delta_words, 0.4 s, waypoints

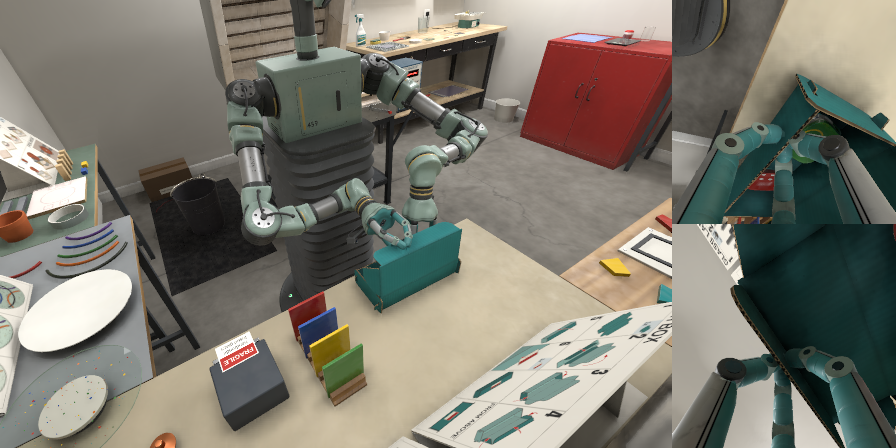R 125 531 567, 47 5 -88, 76 49 43, 0, tips 0 -6 145, 9 4 145, -6 2 145. L 189 643 677, -3 96 -27, 100 2 -2, 0, tips 0 5 146, 9 -5 146, -5 -4 145. Base. Camera 1549, -4 63 78, 100 7 0

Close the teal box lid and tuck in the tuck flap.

R left 8 down 13 away 14 tipnear 11 tipright 5 open 32t500524482i471483474m531484472 L down 2 tipaway 0 open 34t500474481i468519471m530518471 B500500500
